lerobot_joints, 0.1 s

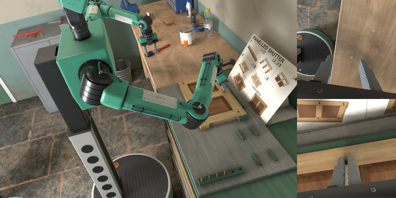R joints 59 14 -70 81 42 -85 59, 684 -18 955, 33 0 -94, 1 -100 0, 6. L joints 86 90 -102 131 -101 78 -47, 376 423 1028, 0 0 -100, 100 1 0, 50. Torso joints 766. Base. Camera 216 -1058 1870, 4 77 -64, 97 -19 -18
{"right_j1.pos": 59.3, "right_j2.pos": 14.3, "right_j3.pos": -70.3, "right_j4.pos": 80.8, "right_j5.pos": 42.1, "right_j6.pos": -85.2, "right_j7.pos": 59.3, "right_grip.pos": 6, "left_j1.pos": 85.6, "left_j2.pos": 89.7, "left_j3.pos": -101.9, "left_j4.pos": 131.0, "left_j5.pos": -101.3, "left_j6.pos": 77.6, "left_j7.pos": -47.0, "left_grip.pos": 45, "t1.pos": 765.6, "forward.pos": 0.0, "left.pos": 0.0, "turn_left.pos": 0.0}

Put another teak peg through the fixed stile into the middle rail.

{"right_j1.pos": 58.4, "right_j2.pos": 14.2, "right_j3.pos": -70.8, "right_j4.pos": 80.2, "right_j5.pos": 40.9, "right_j6.pos": -84.0, "right_j7.pos": 59.5, "right_grip.pos": 20, "left_j1.pos": 85.6, "left_j2.pos": 89.7, "left_j3.pos": -101.9, "left_j4.pos": 131.0, "left_j5.pos": -101.3, "left_j6.pos": 77.6, "left_j7.pos": -47.0, "left_grip.pos": 45, "t1.pos": 765.6, "forward.pos": 0.0, "left.pos": 0.0, "turn_left.pos": 0.0}
